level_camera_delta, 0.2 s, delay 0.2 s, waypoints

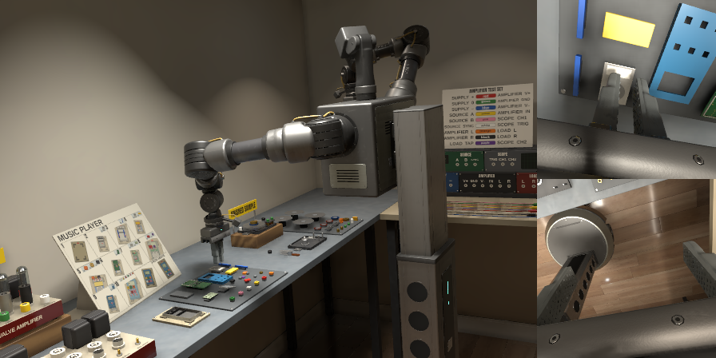R 340 188 2249, 0 100 0, 55 0 84, 110. L -227 572 1842, 0 100 0, -51 0 -86, 15. Base. Camera 623, -2 16 99, 100 9 0

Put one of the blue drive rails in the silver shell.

R500499499500500500500 L512506556500500500500 B500500500
